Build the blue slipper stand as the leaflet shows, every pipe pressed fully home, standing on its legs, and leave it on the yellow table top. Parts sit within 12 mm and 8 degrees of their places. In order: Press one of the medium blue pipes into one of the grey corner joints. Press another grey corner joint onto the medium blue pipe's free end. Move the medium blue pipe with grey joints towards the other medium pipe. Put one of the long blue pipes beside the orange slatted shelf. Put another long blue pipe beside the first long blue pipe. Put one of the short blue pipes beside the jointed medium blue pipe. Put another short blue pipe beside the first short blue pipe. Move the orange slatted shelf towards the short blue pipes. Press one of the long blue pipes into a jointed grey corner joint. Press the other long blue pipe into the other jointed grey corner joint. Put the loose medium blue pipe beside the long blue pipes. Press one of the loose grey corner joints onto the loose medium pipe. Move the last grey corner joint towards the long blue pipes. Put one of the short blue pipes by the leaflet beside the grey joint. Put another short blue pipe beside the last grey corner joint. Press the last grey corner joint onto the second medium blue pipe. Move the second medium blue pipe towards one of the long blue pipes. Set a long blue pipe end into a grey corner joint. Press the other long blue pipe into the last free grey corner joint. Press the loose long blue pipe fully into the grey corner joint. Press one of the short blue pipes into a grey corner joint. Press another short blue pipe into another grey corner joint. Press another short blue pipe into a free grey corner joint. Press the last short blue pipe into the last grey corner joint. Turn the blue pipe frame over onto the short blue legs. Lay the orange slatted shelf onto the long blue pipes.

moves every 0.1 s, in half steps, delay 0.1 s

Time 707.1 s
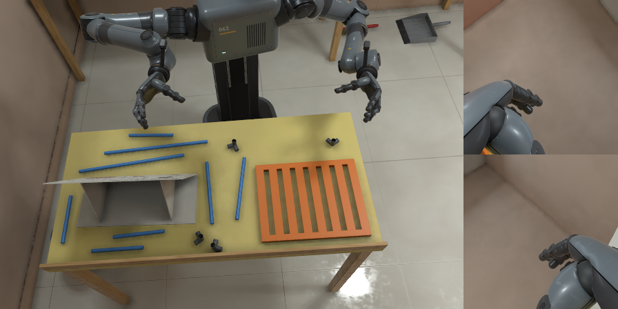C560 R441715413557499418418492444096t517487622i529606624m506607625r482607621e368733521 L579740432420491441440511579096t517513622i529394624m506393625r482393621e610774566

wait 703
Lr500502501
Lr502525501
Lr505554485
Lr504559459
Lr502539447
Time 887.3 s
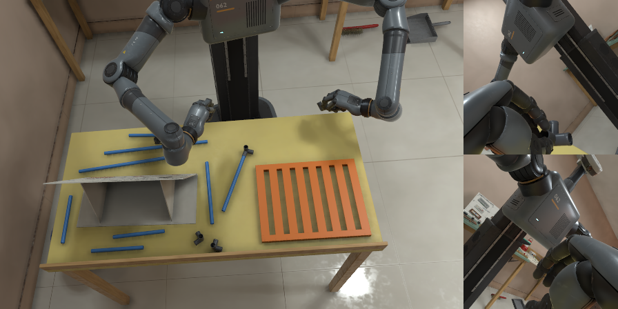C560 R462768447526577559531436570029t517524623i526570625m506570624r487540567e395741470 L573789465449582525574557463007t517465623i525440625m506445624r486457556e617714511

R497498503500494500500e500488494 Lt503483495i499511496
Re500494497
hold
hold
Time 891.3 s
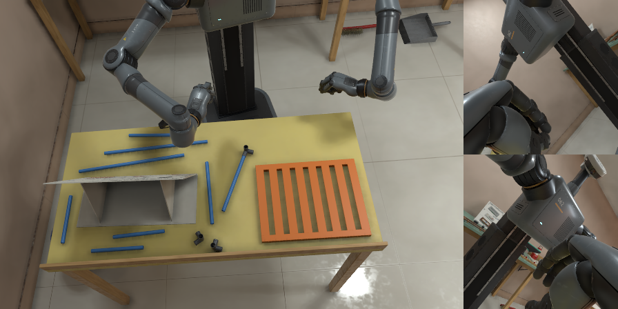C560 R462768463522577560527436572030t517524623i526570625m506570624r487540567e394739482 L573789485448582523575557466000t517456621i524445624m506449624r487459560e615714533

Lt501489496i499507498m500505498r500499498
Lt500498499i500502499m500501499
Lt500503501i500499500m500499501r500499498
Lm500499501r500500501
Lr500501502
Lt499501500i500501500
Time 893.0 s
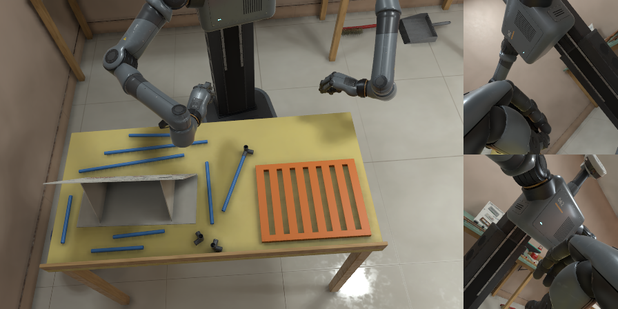C560 R462768463522577560527436572030t517524623i526570625m506570624r487540567e394739482 L572789485448582523575557466000t516457622i524445624m506448625r487459561e615714533

Li500502500
hold
hold
Li500502499
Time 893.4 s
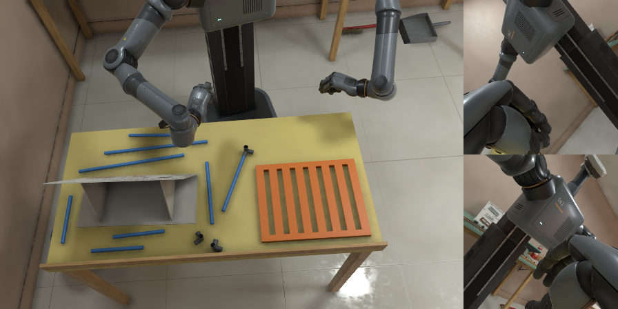C560 R462768463522577560527436572030t517524623i526570625m506570624r487540567e394739482 L572789485448582523575557466000t516457622i524445625m506448625r487459561e615714533

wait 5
Lm500502499
hold
hold
Lt499499500
hold
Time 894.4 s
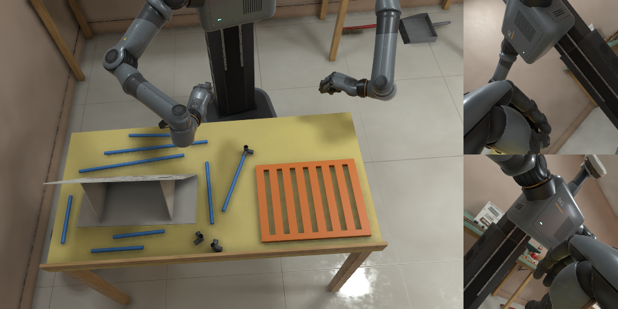C560 R462768463522577560527436572030t517524623i526570625m506570624r487540567e394739482 L572789485448582523575557466000t516457622i524445625m506448625r487459561e615714533

hold
hold
hold
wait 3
Lt499499499
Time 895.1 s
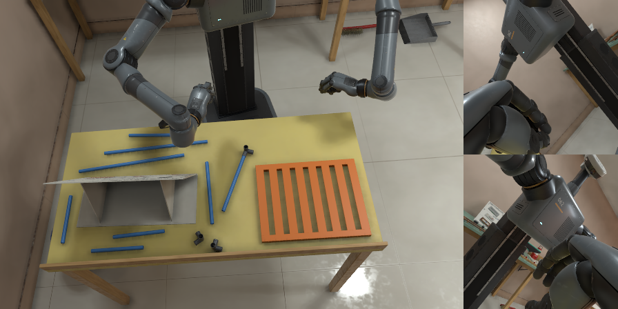C560 R462768463522577560527436572030t517524623i526570625m506570624r487540567e394739482 L572789485448582523575557466000t516457623i524445625m506448625r487459561e615714533

hold
hold
hold
hold
Lm500501500
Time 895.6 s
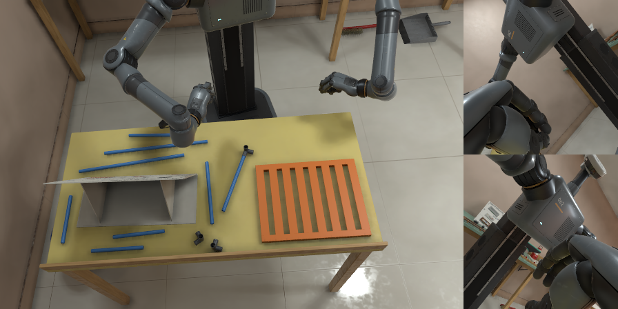C560 R462768463522577560527436572030t517524623i526570625m506570624r487540567e394739482 L572789485448582523575557466000t516457622i524445625m506448625r487459561e615714533

hold
hold
hold
hold
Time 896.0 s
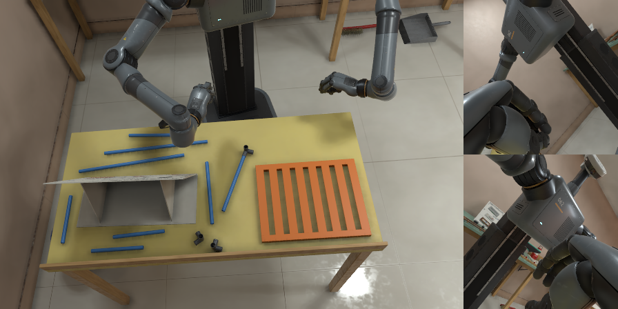C560 R462768463522577560527436572030t517524623i526570625m506570624r487540567e394739482 L572789485448582523575557466000t516457622i524445625m506448625r487459561e615714533

hold
hold
hold
hold
hold
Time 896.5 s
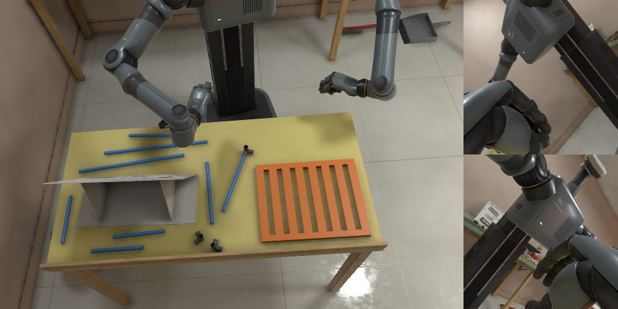C560 R462768463522577560527436572030t517524623i526570625m506570624r487540567e394739482 L572789485448582523575557466000t516457622i524445625m506448625r487459561e615714533

hold
hold
hold
hold
